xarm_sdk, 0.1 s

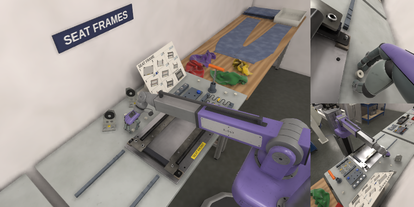R 781 102 19, 0 0 -100, 36 93 0, 31, tips 15 24 122, 24 71 123, 6 71 123, -9 32 78, -19 32 70. Base. Camera 127 646 999, 48 -56 -68, -79 -62 -4
arm.set_servo_cartesian([780.8, 102.0, 18.6, 179.8, 0.1, 158.8])
arm.set_gripper_position(288)
arm.move_thumb(15.1, 24.4, 121.8)
arm.move_index(23.6, 71.0, 122.9)
arm.move_middle(6.2, 70.8, 123.0)
arm.move_ring(-8.6, 31.7, 78.0)
arm.move_little(-18.7, 32.5, 70.5)
base.move(0.0, 0.0, 0.0)

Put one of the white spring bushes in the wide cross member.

arm.set_servo_cartesian([780.8, 102.0, 18.7, 179.8, 0.1, 158.8])
arm.set_gripper_position(208)
arm.move_thumb(15.1, 29.4, 121.8)
arm.move_index(23.6, 67.0, 122.9)
arm.move_middle(6.2, 65.7, 123.0)
arm.move_ring(-8.6, 31.6, 77.6)
arm.move_little(-18.3, 32.7, 70.8)
base.move(0.2, -0.1, 0.0)
